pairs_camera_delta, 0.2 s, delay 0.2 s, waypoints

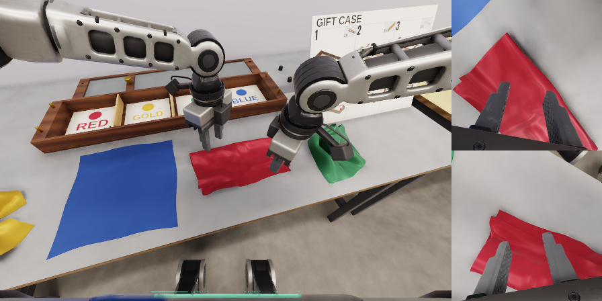R 128 24 426, -2 56 83, -58 67 -46, 38. L -34 -28 461, 2 67 75, 57 -62 54, 41. Base. Head 0 52. Camera 414, 0 -61 -79

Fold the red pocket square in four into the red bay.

R: position x=-21 y=+11 z=-3 rotation rx=+0.4 ry=+7.9 rz=+13.1 | L: position x=+19 y=-11 z=+15 rotation rx=-0.3 ry=+10.7 rz=+11.4 | base forward=+0 left=+0 turn_left=+0.0 | head pan=+0.2 tilt=+0.0
